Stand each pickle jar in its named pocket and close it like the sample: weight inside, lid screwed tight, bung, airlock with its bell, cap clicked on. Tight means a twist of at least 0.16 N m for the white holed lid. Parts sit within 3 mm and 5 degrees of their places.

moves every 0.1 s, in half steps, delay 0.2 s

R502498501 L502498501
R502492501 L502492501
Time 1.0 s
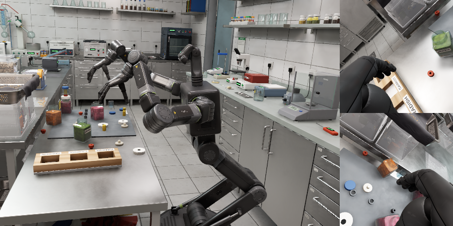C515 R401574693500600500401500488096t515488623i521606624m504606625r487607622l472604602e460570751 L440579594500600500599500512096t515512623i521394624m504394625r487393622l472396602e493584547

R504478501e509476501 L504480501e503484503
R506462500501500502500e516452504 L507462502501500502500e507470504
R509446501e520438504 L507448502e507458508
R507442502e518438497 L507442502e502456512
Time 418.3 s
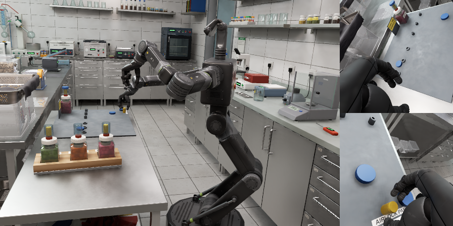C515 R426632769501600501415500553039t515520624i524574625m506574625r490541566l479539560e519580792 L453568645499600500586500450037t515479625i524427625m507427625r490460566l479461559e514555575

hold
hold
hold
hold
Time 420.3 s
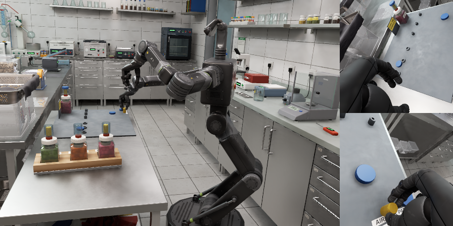C515 R426632769500600501415499553016t515528625i524559626m506559626r490541566l479539560e519581792 L453568645499600500586500450037t515479625i524427625m507427625r490460566l479461559e514555575

Rm500497499l500500497
Rt501505499r500500497
hold
Ri499497499l500501498
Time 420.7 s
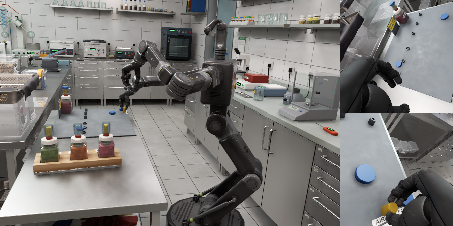C515 R426632769500600501415499553014t515530625i524559626m506560626r490541563l479539557e519581792 L453568645499600500586500450037t515479625i524427625m507427625r490460566l479461559e514555575

hold
hold
hold
hold
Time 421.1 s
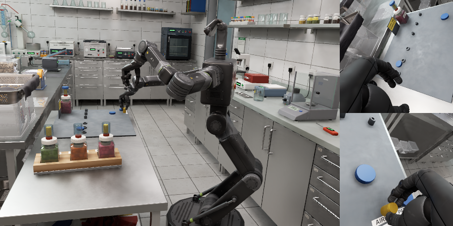C515 R426632769500600501415499553014t515530625i524559626m506559625r490541561l478540555e519581792 L453568645499600500586500450037t515479625i524427625m507427625r490460566l479461559e514555575

hold
R502496501
R502492501
R502486501
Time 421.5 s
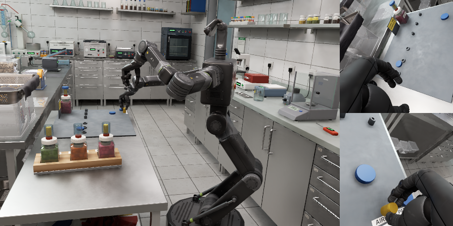C515 R426632769500600501415499553014t515530625i524559626m506559625r490541561l478540555e519581792 L453568645499600500586500450037t515479625i524427625m507427625r490460566l479461559e514555575

R502478501
R502470501
R501462502
R501468502
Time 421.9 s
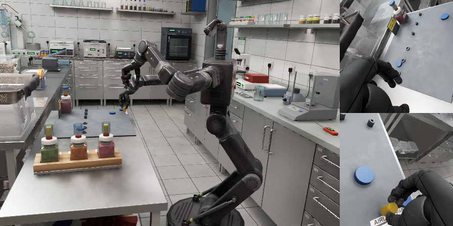C515 R426630769500600501415499553014t515529625i524559626m506559625r490541561l478540555e519580793 L453568645499600500586500450037t515479625i524427625m507427625r490460566l479461559e514555575

R502482501
hold
hold
hold
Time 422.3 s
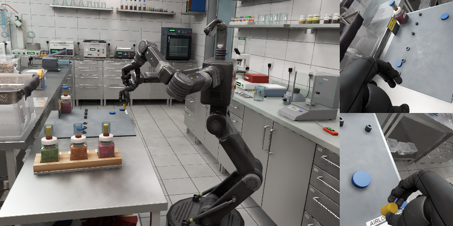C515 R426625769500600501415499553014t515529625i524559626m506559625r490541561l478540555e518577793 L453568645499600500586500450037t515479625i524427625m507427625r490460566l479461559e514555575

hold
hold
Rt502506498m500498499
hold
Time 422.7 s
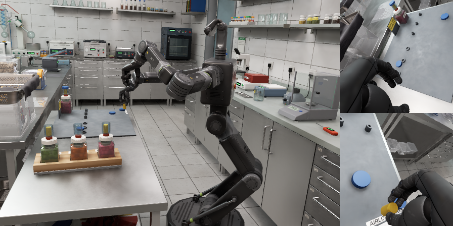C515 R426625769500600501415499553014t515529625i524559626m506559625r490541561l478540555e518577793 L453568645499600500586500450037t515479625i524427625m507427625r490460566l479461559e514555575

hold
hold
hold
hold
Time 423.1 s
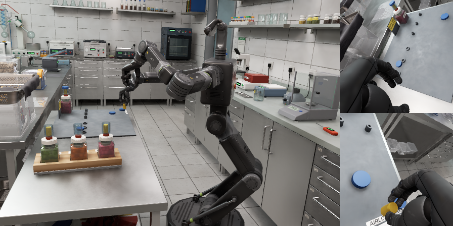C515 R426625769500600501415499553014t516530624i524559626m506559625r490541561l478540555e518577793 L453568645499600500586500450037t515479625i524427625m507427625r490460566l479461559e514555575

hold
hold
hold
hold
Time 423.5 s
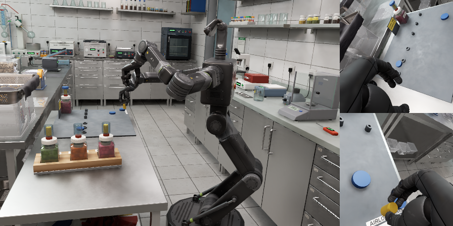C515 R426625769500600501415499553014t516530624i524559626m506559625r490541561l478540555e518577793 L453568645499600500586500450037t515479625i524427625m507427625r490460566l479461559e514555575

hold
Rt500506499i499496499
R502488501
R504464501
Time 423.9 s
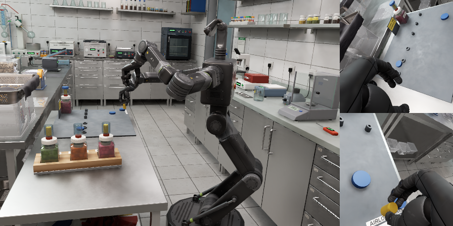C515 R426625769500600501415499553014t516530624i524559626m506559625r490541561l478540555e518577793 L453568645499600500586500450037t515479625i524427625m507427625r490460566l479461559e514555575

R504436499498500501500
R505412496498498501500
R505398496e490460503
R507392496
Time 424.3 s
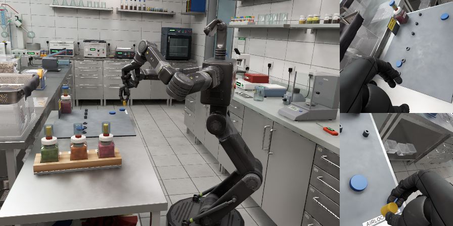C515 R426619769500600501415499553014t516530624i524559626m506559625r490541561l478540555e518574794 L453568645499600500586500450037t515479625i524427625m507427625r490460566l479461559e514555575

R506392494498498501500
R506392494
R505398496
R505408496
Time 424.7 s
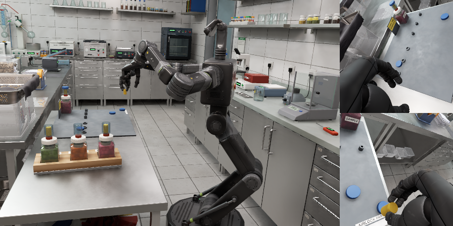C515 R427596768499600500414499551014t516530624i524559626m506559625r490541561l478540555e516566795 L453568645499600500586500450037t515479625i524427625m507427625r490460566l479461559e514555575

R506428498
R504460499
R502486501
hold
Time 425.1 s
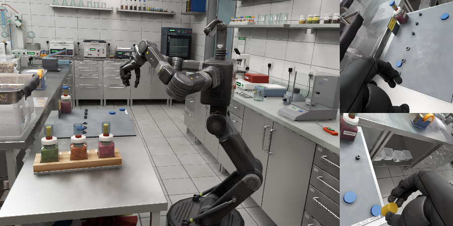C515 R428580767499600499414499551014t516530624i524559626m506559625r490541561l478540555e515556794 L453568645499600500586500450037t515479625i524427625m507427625r490460566l479461559e514555575

hold
hold
hold
hold
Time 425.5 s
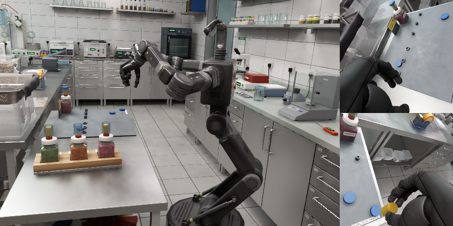C515 R427580767499600499414500551014t516530624i524559626m506559625r490541561l478540555e515555794 L453568645499600500586500450037t515479625i524427625m507427625r490460566l479461559e514555576

B500501501
B502504507
B504511517
B507518528
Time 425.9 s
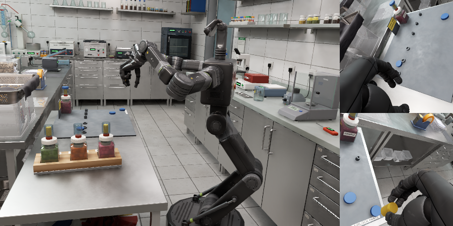C515 R427580766499600499414500551014t516530624i524559626m506559625r490541561l478540555e514555794 L454568645499600500587500450037t515479625i524427625m507427625r490460566l479461559e514555575

R500498492500498500500 B509525539
B511531549
B512537557
R502496499 B514542564
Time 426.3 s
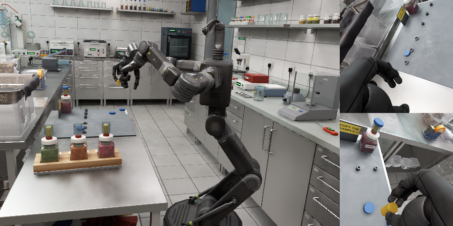C515 R416580745499600499409500542014t516530624i524559626m506559625r490541561l478540555e503555783 L454568627499600499591500458037t515479625i524427625m507427625r490460566l479461559e520555565

B515546570
B515549576
B515551578
Rt499506499m500499500 B516552580
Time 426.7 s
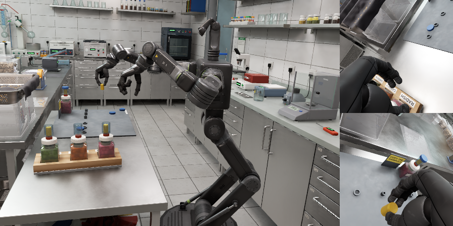C515 R400580697500600499403500523014t516530624i524559626m506559625r490541561l478540555e479555752 L460568588500600499597500477037t515479625i524427625m507427625r490460566l479461559e536555542

B516552580
B516551578
B515548575
B514545571
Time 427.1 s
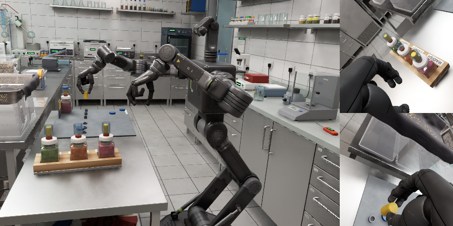C515 R394580635500600499400500500014t514530625i524559626m506560626r490541561l478540555e457555708 L478568543500600500600500501037t515479625i524427625m507427625r490460566l479461559e563555517

B514542565
Rt502506499m500497499 L502496506 B513537556
B511531549
B508525539
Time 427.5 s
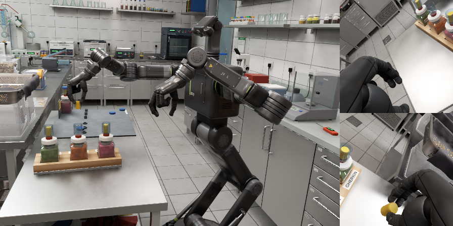C515 R401579582500600499402500479014t514530625i524559626m506560626r490541561l478540555e447555666 L502568510500600500598500521037t515479625i524427625m507427625r490460566l479461559e591555501

B506518528
B504512518
R502498506498500501500 B502505508
R499498504
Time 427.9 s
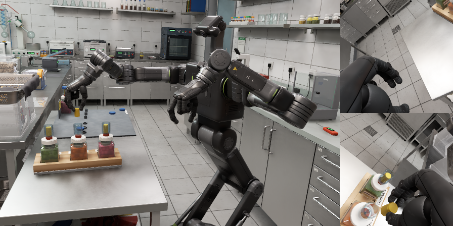C515 R408580557500600499405500470014t515530625i524559626m506559626r490541561l478540555e445555641 L515568496500600500595500531037t515479625i524427625m507427625r490460566l479461559e608555494

hold
hold
hold
hold
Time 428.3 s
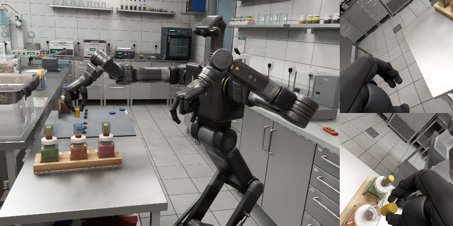C515 R408580555500600498405499468014t515530625i524559626m506559626r490541561l478540555e445555638 L517568495500600499595500532037t515479625i524427625m507427625r490460566l479461559e609555494

hold
hold
hold
hold
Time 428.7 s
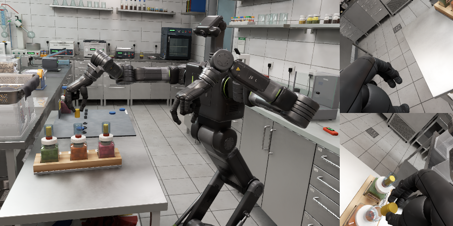C515 R409579554500600498405499468014t515530625i524559626m506559626r490541561l478540555e445555638 L517568494500600500595500532037t515479625i524427625m507427625r490460566l479461559e610555494

hold
hold
hold
hold
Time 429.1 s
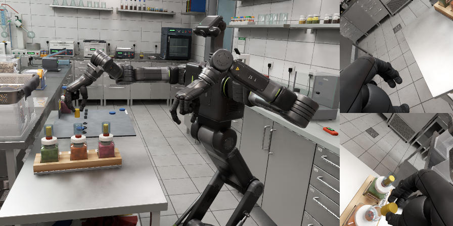C515 R409579554500600498405499468014t515530625i524559626m506559626r490541561l478540555e445555638 L517568494500600499595500532037t515479625i524427625m507427625r490460566l479461559e610555494

hold
hold
hold
hold
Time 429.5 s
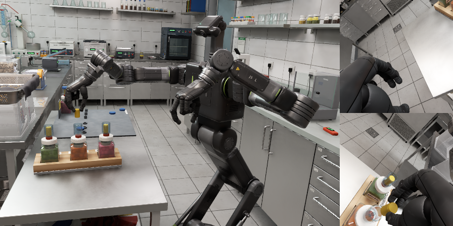C515 R409579554500600498405499468014t515530625i524559626m506559626r490541561l478540555e445555638 L517568494500600499595500532037t515479625i524427625m507427625r490460566l479461559e610555494

hold
hold
hold
hold
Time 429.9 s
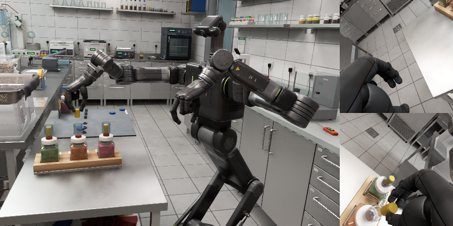C515 R409579554500600498405499468014t515530625i524559626m506559626r490541561l478540555e445555638 L517568494500600499595500532037t515479625i524427625m507427625r490460566l479461559e610555494

hold
hold
hold
hold
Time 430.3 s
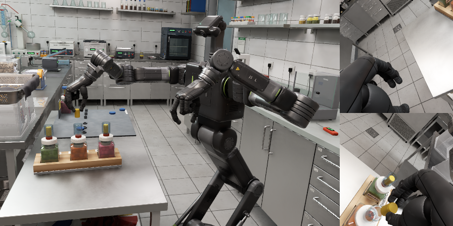C515 R409579554500600498405499468014t515530625i524559626m506559626r490541561l478540555e445555638 L517568494500600499595500532037t515479625i524427625m507427625r490460566l479461559e610555494

hold
hold
hold
hold
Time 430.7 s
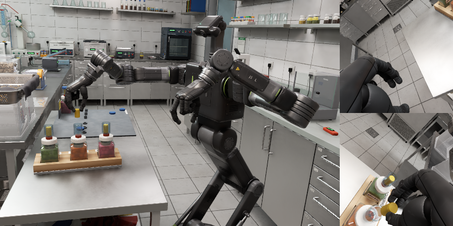C515 R409579554500600498405499468014t515530625i524559626m506559626r490541561l478540555e445555638 L517568494500600499595500532037t515479625i524427625m507427625r490460566l479461559e610555494

R504508499
R505518496502500501500
R506524494
R506522494 L501498502
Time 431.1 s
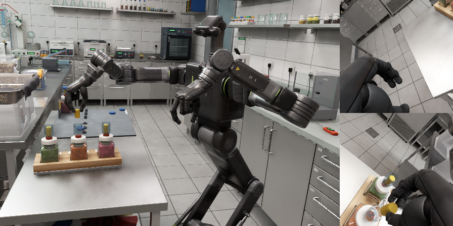C515 R409581554500600498405499468014t515530625i524559626m506559626r490541561l478540555e445555638 L517568494500600499595500532037t515479625i524427625m507427625r490460566l479461559e610555494

R505514496
hold
R501498504500500500500
hold
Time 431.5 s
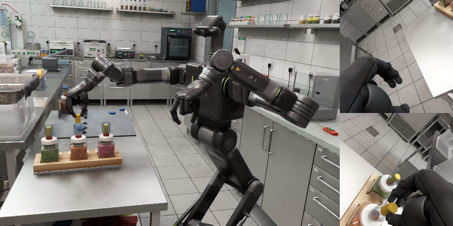C515 R410585552499600500405499468014t515530625i524559626m506559626r490541561l478540555e446557637 L517568494500600499595500532037t515479625i524427625m507427625r490460566l479461559e610555494

hold
hold
hold
hold
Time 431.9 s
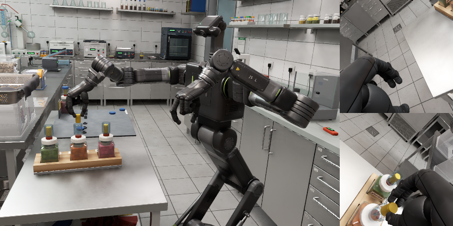C515 R410585552499600500405499468014t515530625i524559626m506559626r490541561l478540555e446557637 L517568494500600499595500532037t515479625i524427625m507427625r490460566l479461559e610555494

hold
hold
hold
hold
